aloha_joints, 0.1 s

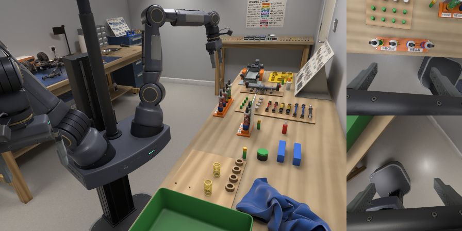R joints -26 -12 -34 100 -26 87 16, 309 -378 255, 0 1 -100, -39 -92 -1, 110. L joints 36 -9 -33 85 -3 78 -56, 162 589 262, 17 4 -98, 27 -96 1, 100. Torso joints 504. Base. Camera 854 -449 589, -64 62 -45, 72 69 -7
[0.628, -0.150, -0.581, 1.485, -0.054, 1.357, -0.975, 0.91, -0.460, -0.203, -0.601, 1.750, -0.454, 1.514, 0.278, 1.00, 0.504, 0.000, 0.000, 0.000]

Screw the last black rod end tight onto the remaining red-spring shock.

[0.637, -0.148, -0.593, 1.481, -0.052, 1.347, -0.969, 0.91, -0.460, -0.203, -0.601, 1.750, -0.454, 1.514, 0.278, 1.00, 0.504, 0.000, 0.000, 0.000]
